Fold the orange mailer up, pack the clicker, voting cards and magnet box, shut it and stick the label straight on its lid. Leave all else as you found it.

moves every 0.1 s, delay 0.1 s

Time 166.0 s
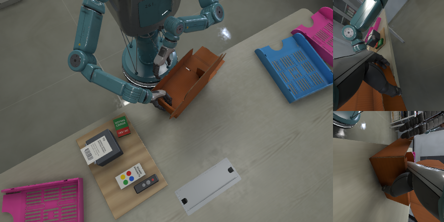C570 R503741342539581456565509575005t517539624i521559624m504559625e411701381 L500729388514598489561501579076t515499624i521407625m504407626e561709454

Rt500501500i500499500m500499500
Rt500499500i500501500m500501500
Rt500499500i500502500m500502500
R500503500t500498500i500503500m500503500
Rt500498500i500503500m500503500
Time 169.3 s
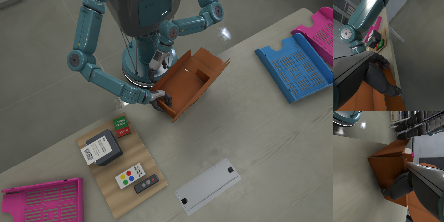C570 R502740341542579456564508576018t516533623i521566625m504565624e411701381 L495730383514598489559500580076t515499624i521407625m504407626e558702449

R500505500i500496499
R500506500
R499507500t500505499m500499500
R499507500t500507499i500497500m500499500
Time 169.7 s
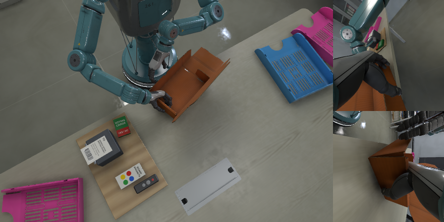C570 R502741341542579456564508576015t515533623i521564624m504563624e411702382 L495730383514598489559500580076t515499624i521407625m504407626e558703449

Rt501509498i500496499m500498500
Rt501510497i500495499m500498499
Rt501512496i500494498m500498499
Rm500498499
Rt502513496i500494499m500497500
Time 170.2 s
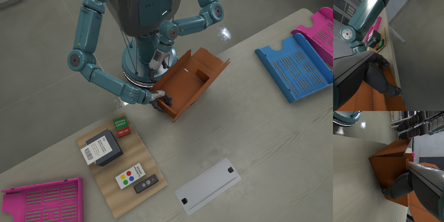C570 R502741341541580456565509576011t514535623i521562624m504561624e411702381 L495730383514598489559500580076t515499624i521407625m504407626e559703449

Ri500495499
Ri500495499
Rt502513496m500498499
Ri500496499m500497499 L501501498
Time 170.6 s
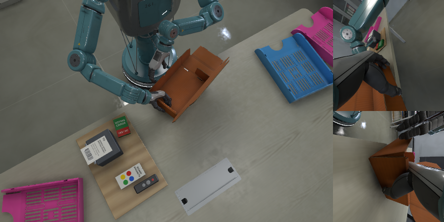C570 R502741341541580455565509576007t514537623i520559624m504559624e411702381 L495730383514598489559500580076t515499624i521407625m504407626e559703449

Ri500496499 L504502496e504496499
L506502494e507493498
Ri500496499m500497499 L506502494e507492498
L505502495e506493498
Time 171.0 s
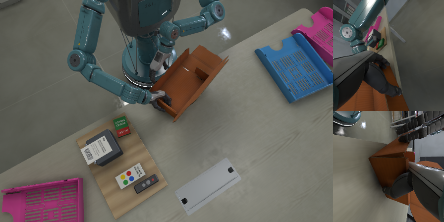C570 R502741341541580455565509576005t514538623i520558624m504558624e411702381 L496730382514598489560500580076t515499624i521407625m504408626e561700448

Rt503512496i500496499 L505503496e506493498
L505503496e505493498
Rt503513496i500496499m500497499 L505503495e505493498
L505503495m499499499e504494499
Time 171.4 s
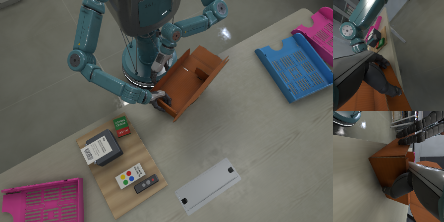C570 R502741341541580455565509576005t514538623i521558624m504558624e411702381 L498731381514598489560501580076t515499624i521407625m505408625e563697447

Lm498499500e502496499
L504502497
Lm497498500
hold
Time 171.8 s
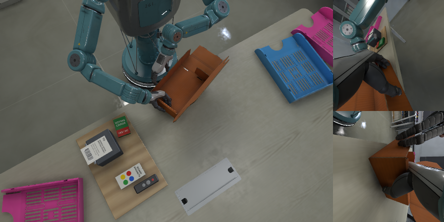C570 R502741341541580455565509575005t514538623i521558624m504558624e411702381 L498731380513598489560501580076t515499624i521407625m506409625e564696447

Lm496498500
hold
L502501498t500496500i500504500m498504501
Rm500496498 L499499501501498500500t500490500i500510500m499510501e499496498
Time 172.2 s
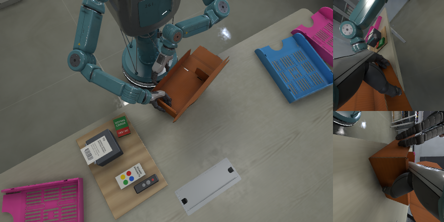C570 R502741341541580455565509575005t514538623i521558624m504558624e411702381 L498731380513598489560501580074t515498624i521408625m505409625e564696447

L495497503501497500500t500488500i500512500m499512500e499493496
L492495506t500489500i500512500m499512500e499491495
L493488508500498500500t500489500i500512500m500512500e502486494
L500474510t500490500i500512500m500512500e511473494
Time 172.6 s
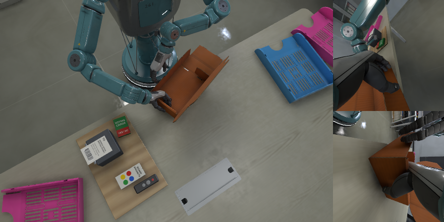C570 R502741341541580455565509576005t514538623i521558624m504557624e411702381 L496728383514599490558500582045t516484624i521424625m504424625e564692445

L511464511500500501500t500491500i500505500m500505500e518472498
L526470509501500503500t500497500i500505500m500505500e527484509
L538482506502500506500t500497500
L546490503503501509500t500499500i500501500m500501500
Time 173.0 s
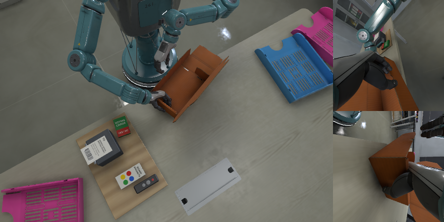C570 R502741341541580455565509576005t514538623i521558624m504557624e411702381 L505716387509599490558502582030t516477625i521432625m504432625e575685449

L550494502503501509500t500493499i500504499m500502499e534509530
L551497501502500508500t500498500i500501500m500501500
L550501502502500507500t500496499i500503499m500502499
L550505502t499501500i500499500m500500501
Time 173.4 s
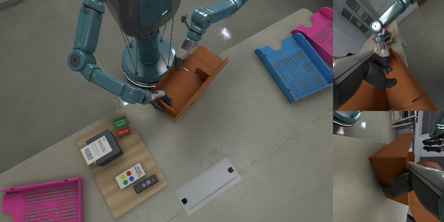C570 R502741341541580455565509576005t514538623i521558624m504558624e411702381 L526714388497600493558507581024t516473624i521434625m504433625e589688462

L549509503m500499500
L549511503i500498501
L543510503
L524506502
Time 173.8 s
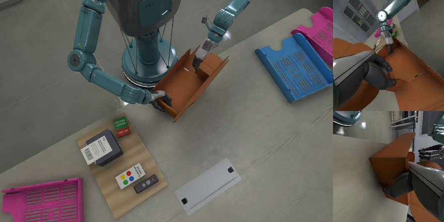C570 R502741341541580455565509576005t514538623i521558624m504557624e411702381 L547718390496600494558508581026t515473624i521433626m504432625e596689473

hold
Ri500497499m501495498
hold
L501502499500501500500
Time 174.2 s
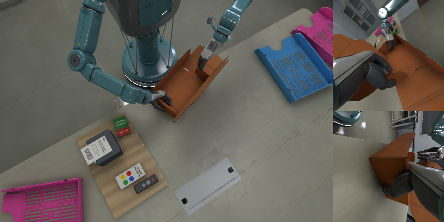C570 R502741341541580455565509576005t514538623i521558624m504557624e411702381 L549719390496600494558507581026t515473624i521433626m504432625e596689474

L504507496500504500500
L505511495500505500500
L503511496
L500509499500501500500
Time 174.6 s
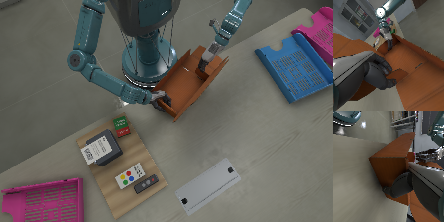C570 R502741341541580455565509576005t514538623i521558624m505557624e411702381 L550722389496600494562507578026t515473624i521433626m504432625e596690474

L498507501
L497506503
L496506503
L496505502
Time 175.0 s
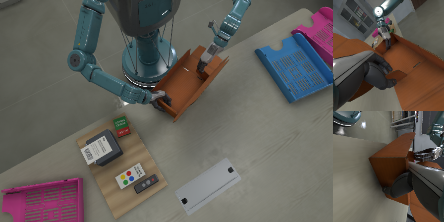C570 R502741341541580455565509576005t514538623i521558624m505557624e411702381 L549725390496600494562508578026t515473624i521433626m504432625e595692475

L497505502
Rt504513496m500495497 L497505502
hold
hold
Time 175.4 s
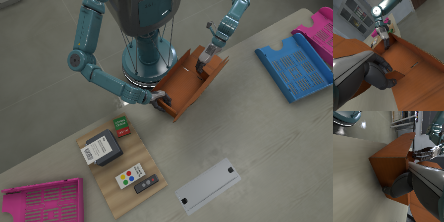C570 R502741341541579455565509576005t515538623i521558624m504557623e411702381 L548726391496600494562508578026t515473624i521433626m504432625e595693475

hold
L499503497t500497500i500505499m500503500
L497505495t500496500i500506499m500504500
L496505494t500496500i500505500m500504500
L497505493t500496500i500504500m500504500
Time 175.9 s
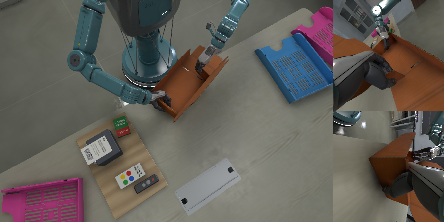C570 R502741341541579455565509576005t515538623i521558624m504557623e411702381 L547728390496600494562507578019t515471624i521437625m504435625e594693474

L497505493t500497500i500504500m500504500
L497505494t500497500i500504500m500504500
L498503496t500496500i500504500m500504500
Li500504500m500504500
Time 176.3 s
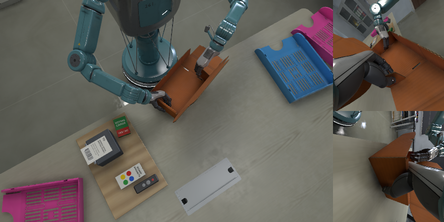C570 R502741341541579455565509576005t515538623i521558624m504557623e411702381 L546729387496600494562507578011t515467624i521442625m504440625e593694472

Lt500496500i500505500m500505500
Lt500496500i500505500m500505500
Lt500496500i500504500m500505500
Lt500499500i500502500m500502500
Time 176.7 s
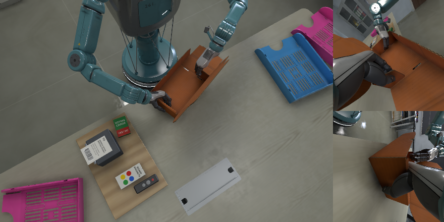C570 R502741341541579455565509576005t515538623i521558624m504557623e411702381 L545729387496600494562508578001t515463624i521447626m504446625e593694472

Lt501489496i499507497m500502498
L500501500t502478490i498514493m500506496
Ri500498499 L499502501499500499500t504471486i498519490m500509495
L497503501498500497500
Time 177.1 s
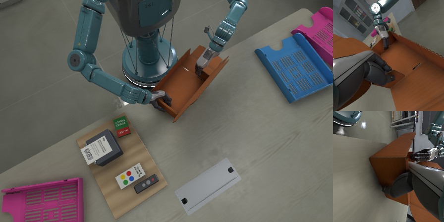C570 R502741341541579455565509576005t515538623i521558624m504557623e411702381 L545730387496600494562508578000t515460623i519448625m504447625e593694472

L496504502497500496500t504473487i500520490m501509495
L496504502497500496500
L496504502497500496500
L496504502497500496500
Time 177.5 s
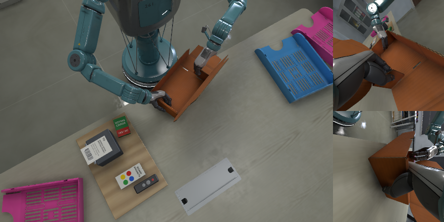C570 R502741341541580455565509576005t515538623i521558624m504558623e411702381 L544731388501599489562508578000t515460623i520449625m504448624e593695473

hold
hold
hold
hold
L500503499
